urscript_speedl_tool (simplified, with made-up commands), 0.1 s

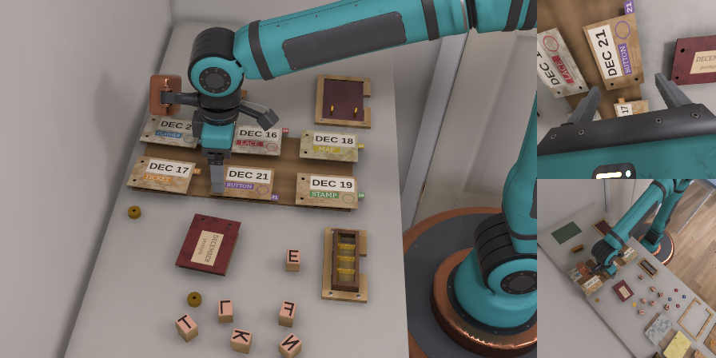R -63 842 812, 0 100 -1, -8 -1 -100, 89. Camera 906, 2 73 68, 100 -2 0

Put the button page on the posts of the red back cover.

speedl(in_tool([0.000, 0.000, 0.000, 0.00, 0.00, 0.00]), a=5)
rq_move(49)
